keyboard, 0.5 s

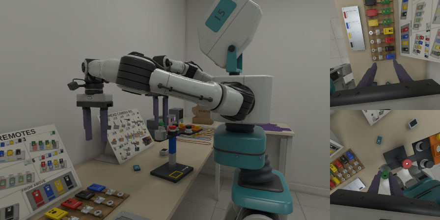R -19 159 848, 0 100 0, 91 0 40, 28. L -258 192 711, 0 100 0, -93 0 36, 60. Base. Camera 429, 0 12 99, 100 0 0

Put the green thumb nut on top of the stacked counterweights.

R> f12 w1 x27
